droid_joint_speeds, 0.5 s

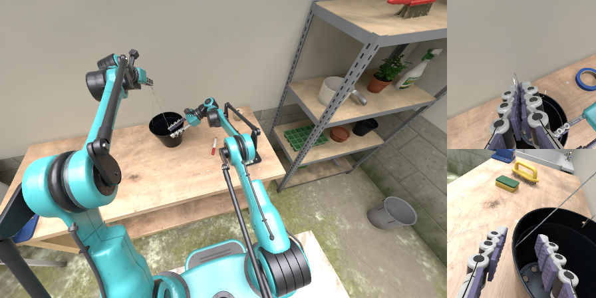R joints -2 79 112 65 94 85, 761 76 166, -11 90 -42, 99 14 4, 40. L joints 0 35 95 18 45 159, 849 119 420, 70 -23 -68, -26 -96 5, 1. Torso joints 267. Camera 57 -19 886, 57 -16 -80, -27 -96 0

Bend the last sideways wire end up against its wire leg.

[0.14, -0.14, 0.00, 0.03, -0.03, 0.09, 0.51, 0.00, 0.00, 0.00, 0.00, 0.00, 0.00, 1.00, 0.000]
